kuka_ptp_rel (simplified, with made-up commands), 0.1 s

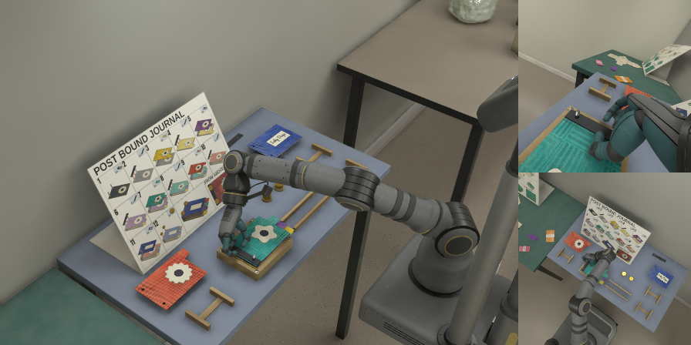R joints -40 59 -42 60 76 94 -81, 471 280 41, -43 2 -90, 4 100 0, 12, tips 14 22 91, 15 56 92, 5 37 55. Torso joints 457. Base. Camera -220 1197 1264, 44 -63 -64, -80 -60 4

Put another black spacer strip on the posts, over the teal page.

PTP_REL {A1 -0.01, A2 -0.08, A3 -0.02, A4 0.04, A5 -0.03, A6 0.05, A7 0.01}
GRIP(14.8)
SET_middle({middle_x 0.0, middle_y 0.0, middle_z 1.1})
